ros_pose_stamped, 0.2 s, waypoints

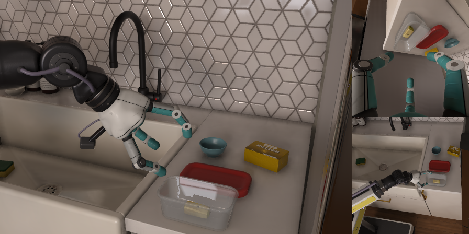R 529 400 173, 51 43 -74, -12 89 44, 80, tips 0 -48 147, 41 24 147, -41 24 147. Camera 773 -163 495, -34 86 -39, 93 37 0
pose: {position: {x: 0.5293, y: 0.4005, z: 0.1728}, orientation: {x: 0.003, y: 0.933, z: 0.234, w: 0.275}}
gripper: {position: 0.0797}
thumb: {thumb_x: 0.0000, thumb_y: -0.0482, thumb_z: 0.1468}
index: {index_x: 0.0413, index_y: 0.0238, index_z: 0.1468}
middle: {middle_x: -0.0414, middle_y: 0.0238, middle_z: 0.1468}

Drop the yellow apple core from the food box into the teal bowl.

pose: {position: {x: 0.5379, y: 0.4049, z: 0.1653}, orientation: {x: 0.002, y: 0.941, z: 0.218, w: 0.259}}
gripper: {position: 0.0802}
thumb: {thumb_x: 0.0000, thumb_y: -0.0475, thumb_z: 0.1461}
index: {index_x: 0.0417, index_y: 0.0239, index_z: 0.1468}
middle: {middle_x: -0.0418, middle_y: 0.0239, middle_z: 0.1468}
